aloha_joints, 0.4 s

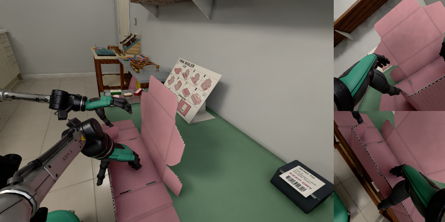R joints 63 42 -96 108 32 -56 60, 417 -62 24, -11 -6 -99, 91 39 -12, 96, tips 16 -13 123, 21 106 124, 4 106 125, -13 107 122, -28 104 102. L joints -10 30 -24 119 -35 -30 59, 471 136 104, 62 -11 -78, -77 10 -63, 85, tips 15 3 125, 21 -97 125, 4 -97 125, -12 -98 122, -28 -98 106. Torso joints 317. Base. Camera 375 -423 457, 43 76 -49, 89 -44 9
[-0.172, 0.521, -0.424, 2.070, -0.604, -0.520, 1.029, 0.89, 0.015, 0.003, 0.125, 0.021, -0.097, 0.125, 0.004, -0.097, 0.125, -0.012, -0.098, 0.122, -0.028, -0.098, 0.106, 1.102, 0.725, -1.673, 1.883, 0.563, -0.981, 1.052, 1.00, 0.016, -0.013, 0.123, 0.021, 0.106, 0.124, 0.004, 0.106, 0.125, -0.013, 0.107, 0.122, -0.028, 0.104, 0.102, 0.317, 0.000, 0.000, 0.000]

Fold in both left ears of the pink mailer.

[0.092, 1.007, -0.562, 2.092, 0.153, -0.520, 0.904, 0.89, 0.016, 0.003, 0.125, 0.021, -0.097, 0.125, 0.004, -0.097, 0.126, -0.012, -0.098, 0.122, -0.028, -0.098, 0.106, 1.102, 0.707, -1.682, 1.843, 0.620, -0.981, 1.020, 1.00, 0.015, -0.013, 0.123, 0.022, 0.106, 0.124, 0.004, 0.109, 0.126, -0.012, 0.106, 0.122, -0.028, 0.104, 0.102, 0.316, 0.000, 0.000, 0.000]
